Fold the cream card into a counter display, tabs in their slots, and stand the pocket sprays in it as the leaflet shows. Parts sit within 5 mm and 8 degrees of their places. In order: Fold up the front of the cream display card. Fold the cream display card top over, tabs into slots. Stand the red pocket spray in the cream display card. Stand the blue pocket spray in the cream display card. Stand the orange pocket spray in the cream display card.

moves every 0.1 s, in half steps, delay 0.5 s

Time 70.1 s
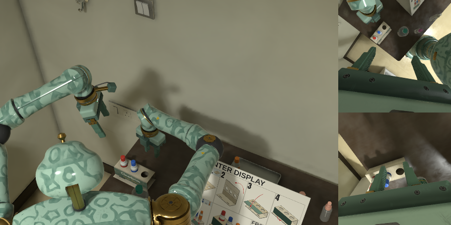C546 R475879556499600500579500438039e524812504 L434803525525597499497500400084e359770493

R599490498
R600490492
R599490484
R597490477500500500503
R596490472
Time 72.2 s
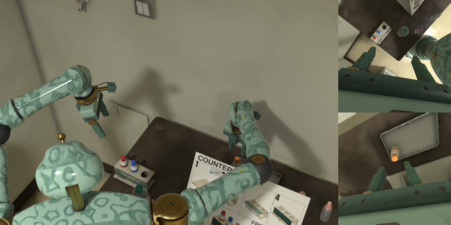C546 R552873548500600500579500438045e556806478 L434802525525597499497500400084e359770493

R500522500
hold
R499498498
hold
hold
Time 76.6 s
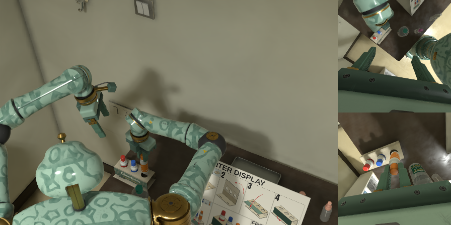C546 R462874541500600500579500438018e523811505 L434803525525597499497500400084e359770493

R498518499
R501510498
hold
hold
R501514498
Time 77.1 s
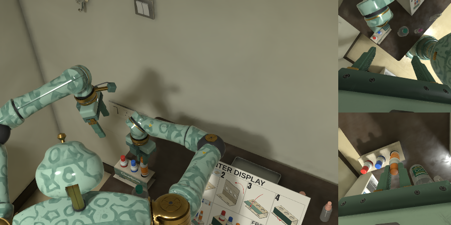C546 R461877541500600500579500438018e522813505 L434803525525597499497500400084e359770493

R500530500
R500536500
R501534498
R501528498
R500520500
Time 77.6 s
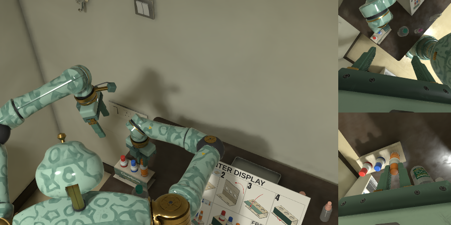C546 R461880541500600500579500438018e522815505 L434802525525597499497500400084e359770493

R498510499
R499502498500500500518
hold
hold
hold
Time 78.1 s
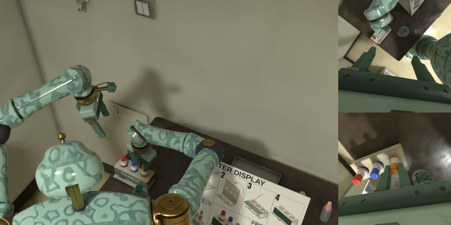C546 R461889542500600500579500438018e521819504 L434803525525597499497500400084e359770493

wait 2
R500494500500500500503
R500470500
R501442498500500500505
R501416498
R501406498
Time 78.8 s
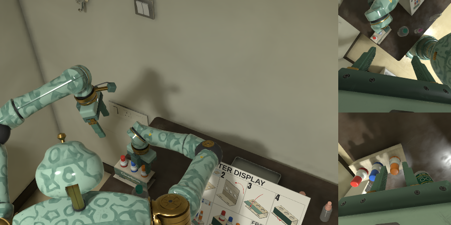C546 R461890541500600500579500438036e521819504 L434803525525597499497500400084e359770493

R501418498
R498438499
R498466499
R501488498500500500503
hold
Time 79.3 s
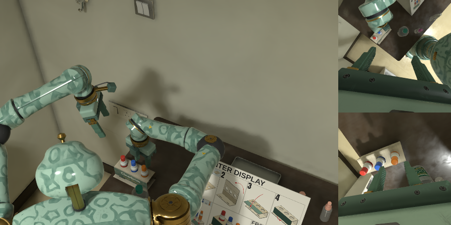C546 R461873541500600500579500438044e523810505 L434802525525597499497500400084e359770493

hold
hold
hold
hold
hold
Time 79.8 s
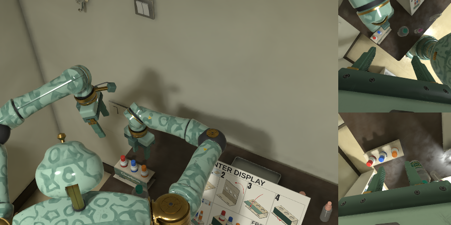C546 R461865541500600500579500438047e523806506 L434803525525597499497500400084e359770493

hold
hold
hold
hold
hold
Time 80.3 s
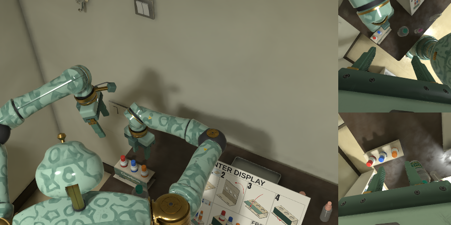C546 R461865541500600500579500438047e523806506 L434803525525597499497500400084e359770493

hold
hold
hold
hold
hold
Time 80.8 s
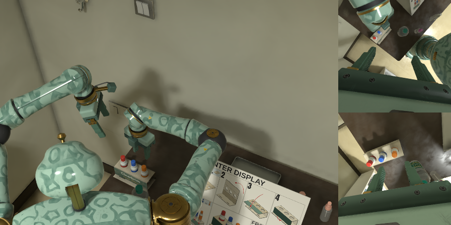C546 R461865541500600500579500438047e523806506 L434803525525597499497500400084e359770493

done
